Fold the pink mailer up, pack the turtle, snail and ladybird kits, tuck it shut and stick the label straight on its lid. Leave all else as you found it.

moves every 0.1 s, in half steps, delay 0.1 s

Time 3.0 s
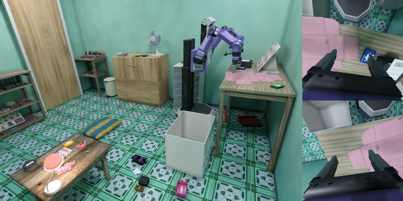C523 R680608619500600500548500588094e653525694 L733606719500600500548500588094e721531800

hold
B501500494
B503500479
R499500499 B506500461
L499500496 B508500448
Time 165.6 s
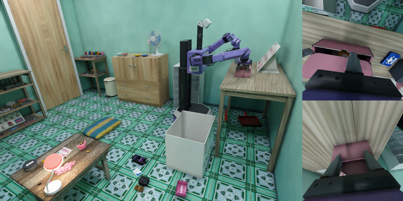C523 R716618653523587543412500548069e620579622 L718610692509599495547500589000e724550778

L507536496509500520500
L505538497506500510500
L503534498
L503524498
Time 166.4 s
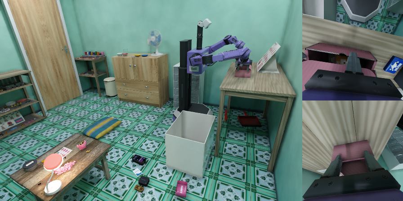C523 R716618653523587543412500548069e620579622 L719616692497600502547500588000e726556774

R502438478499508507460
R519398476501520511464
R535382489504530516472
R550400520507534517500e559444531
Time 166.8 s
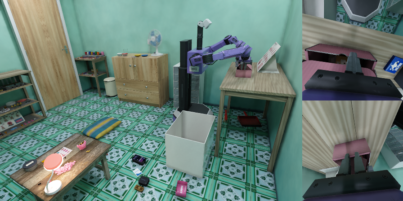C523 R716611650522588542414497551015e622575623 L720616692496600502546500589000e726556774

R561430551506530515500e567456534
R551476566505520509500
R533512564
R512530546 L503510501499500498500
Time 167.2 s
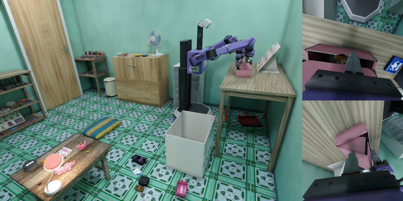C523 R723598654522588542423489563000e631567628 L720616692496600502546500589000e726556774

R500530528 L503510501497500495500
R493526516 L503510501492500486500
R492528514 L502510499489500481500
R491528509 L502510499488500475500e498488517
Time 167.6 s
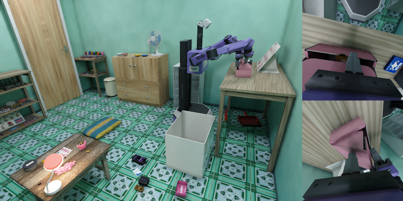C523 R725601661522588541425488565000e631568628 L720616692499600500546500589000e726555775

R491528509 L500510500487500473500
R492530507 L500508500488500475500
R492530507 L497504502487500477500
R494530506 L489492509490500483500
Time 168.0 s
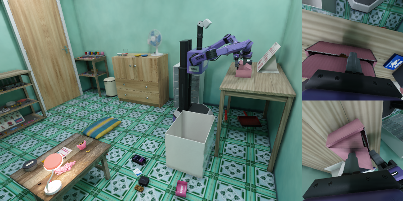C523 R723604663522588541425488565000e630569627 L719617692513599493546500589000e726552778

R493532504 L478474517493500488500
R493534504 L466456542
R493534504 L461446565e488464564
R495534503 L478440588e496470587
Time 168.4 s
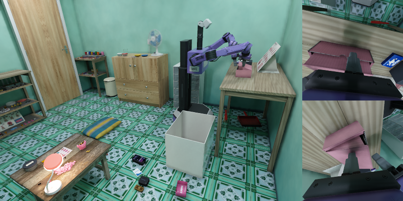C523 R722609664522588542425488565000e628570626 L716614694521597489546500589000e723548781

R497534502 L500442594e502482598
R498532501 L511458572
R497528499 L508478543
R499520498
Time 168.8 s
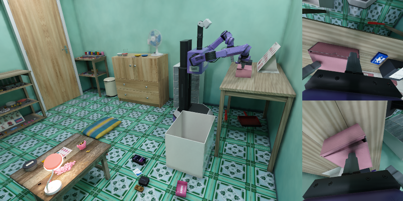C523 R722613664522588542425488565000e627572625 L714605708521597488546501589000e723544795

hold
hold
hold
R499472498 L539488524502526483510
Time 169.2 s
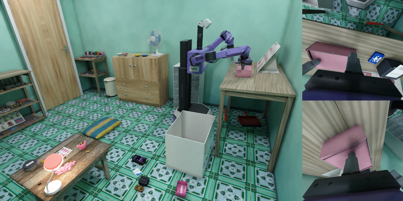C523 R722615664522588542425488565000e627573625 L715604710521597489546500589000e723544797

R498442497501504502500 L576476549503554469514e524532576
R496436489507520508500 L605466572502574455500e533554612
R491452480513540515500 L616464584502582451521e532574631
R489474467519556521500 L620464586504582450500e523588639
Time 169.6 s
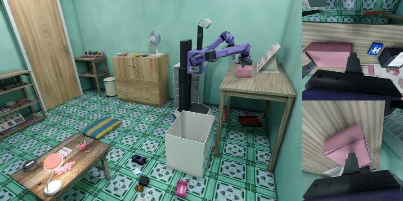C523 R721609663523588542427487567000e627570626 L724601715530594484564493576000e726548807

R486484459523566524500 L619464585504580450514e510602641
R485488458524568523500 L618466588505576451500e496610640
R485486460524568523500 L616466593504572454506e479610634
R485488460523568524500 L610472601505570456500
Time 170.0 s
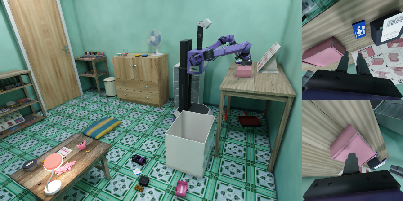C523 R720606658525586543451473583000e622569625 L740596727542585470585474546027e729563829

R485488458524568526500e468500495 L599480607505570456507
R485490458524568526500 L575494616504572454500
R485488458525568525500 L548510627505576451506
R485488458523568524500 L517526633504576450500
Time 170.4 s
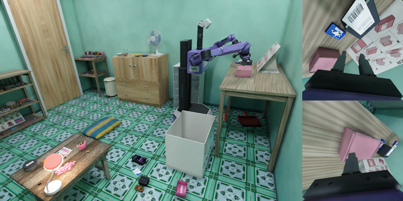C523 R717603651531584544494456589000e617568624 L759592745546574451587450506040e720580850

R486488462522564522500 L491542631503572452500
R489492472516546516500 L480568612503562460500
L479586585501548469500
L485572552501530481500
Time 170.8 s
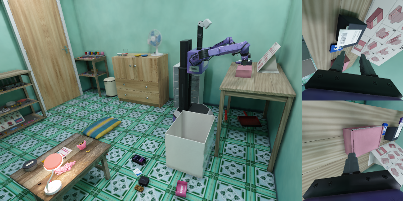C523 R715601645536583542530447579000e612567624 L760597766541564434567430474046e698598867

L492544527501516490503
hold
R499500498
hold
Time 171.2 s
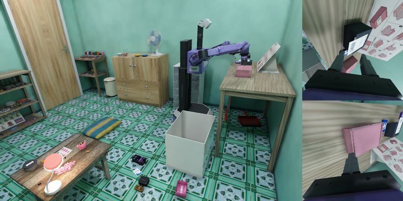C523 R715601644537583542534446577000e611567624 L758606772537561429557425465049e687606869

hold
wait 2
L507512487
L511522475
L515532466
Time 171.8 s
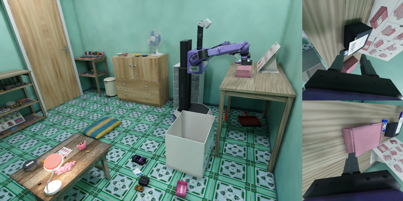C523 R715601644537583542534446577000e611567624 L758607772537561430557425465049e687605869

L516534463
L515536462501498502500
L516534463
L512526473
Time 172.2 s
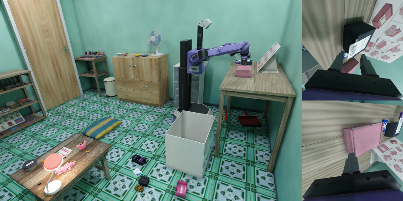C523 R715601644537583542534446577000e611567624 L761612767536561430557426465049e691603868

hold
L502504495
hold
R500500500
